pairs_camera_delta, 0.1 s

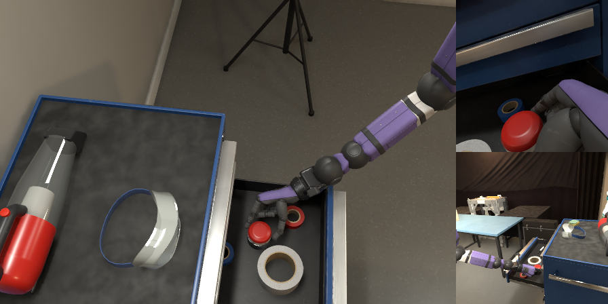R 86 203 1214, -32 94 8, -92 -33 20, 37, tips 19 6 123, 16 85 123, 7 33 70, -8 29 64, -17 31 56. Camera 1848, 0 -53 -85

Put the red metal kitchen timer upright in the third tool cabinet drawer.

position x=+3 y=-15 z=-12 grip=+13 thumb thumb_x=-3 thumb_y=-8 thumb_z=-1 index index_x=-1 index_y=+10 index_z=-2 middle middle_x=+0 middle_y=+1 middle_z=+11 ring ring_x=-1 ring_y=+1 ring_z=+5 little little_x=+0 little_y=-1 little_z=+8
